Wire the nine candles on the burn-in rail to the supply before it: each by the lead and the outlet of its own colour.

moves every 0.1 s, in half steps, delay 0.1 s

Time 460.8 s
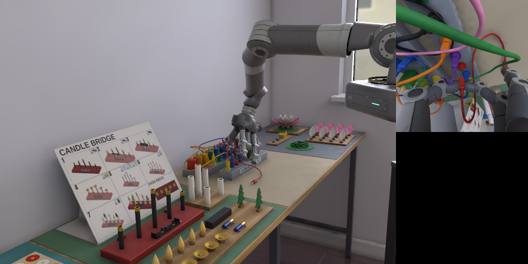C514 R532622652465590474551495414005t500484657i530594676m500512659r470605672e552505587

hold
hold
hold
hold
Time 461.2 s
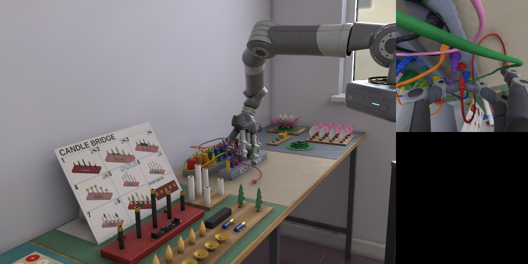C514 R531622652465590474551495414005t500484657i530594676m500512659r470605672e552505587

hold
hold
R502502500
R504506501
R504510501498500502500
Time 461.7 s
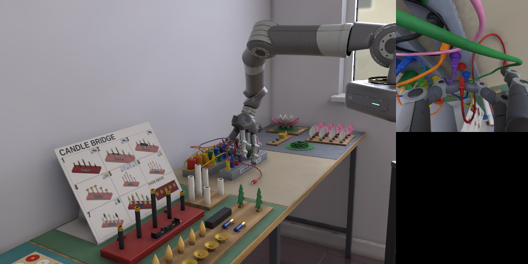C514 R532622652465590474551495414005t500484657i530594676m500512659r470605672e552505587

R504510501
R504510501
R502510500
R500512500
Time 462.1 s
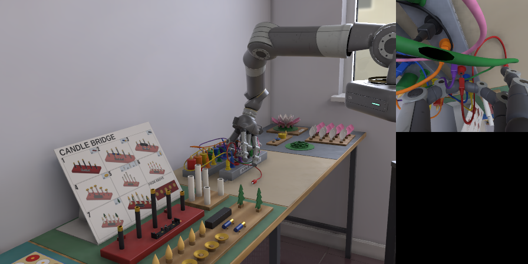C514 R532624652464589473551495414005t500484657i530594676m500512659r470605672e553507589

R500512500
R500512500
R500512500
R500514500
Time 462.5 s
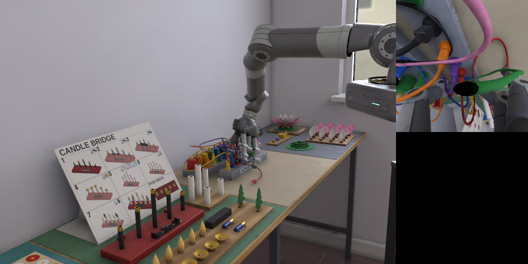C514 R532626652464589473551495414005t500484657i530594676m500513659r470605672e553509589

R500516500
R500518500
R500518500
R500518498
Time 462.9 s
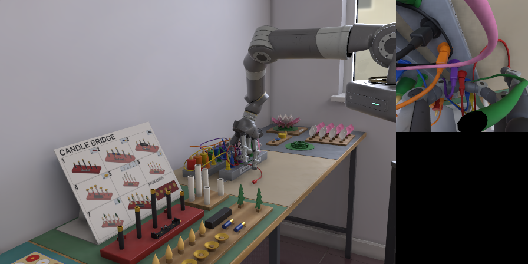C514 R532628652464589473551495414006t500484657i530594676m500513659r470605672e553510589

R500520498
hold
R500520498
hold
